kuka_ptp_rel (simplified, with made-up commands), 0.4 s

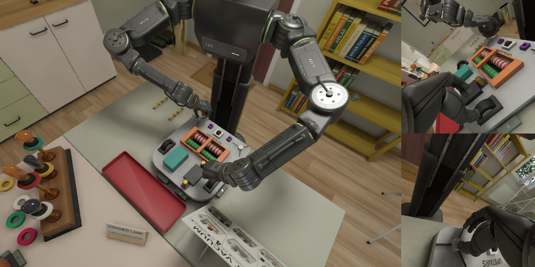R joints 74 29 -111 116 97 -49 -61, 270 -7 86, 1 0 -100, -74 67 -1, 26, tips 13 20 104, 20 58 105, 5 58 105, -8 34 52, -18 33 46. L joints 85 40 -109 72 134 -60 -89, 535 179 130, 0 1 -100, 21 98 1, 34, tips 13 -16 104, 20 -62 105, 6 -62 105, -8 -34 56, -18 -33 50. Torso joints 811. Base. Camera 833 251 813, -52 -24 -82, -47 88 4

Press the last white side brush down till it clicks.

R: PTP_REL {A1 -1.91, A2 -0.94, A3 -0.93, A4 -2.53, A5 -0.78, A6 1.01, A7 -1.57}
R: GRIP(26.2)
R: SET_middle({middle_x 1.0, middle_y 0.6, middle_z 0.0})
R: SET_ring({ring_x 0.1, ring_y 0.0, ring_z 2.2})
R: SET_little({little_x -0.1, little_y -0.3, little_z 1.6})
L: PTP_REL {A1 -0.10, A2 -0.20, A3 0.06, A4 -0.43, A5 0.11, A6 -0.19, A7 -0.16}
L: GRIP(33.4)
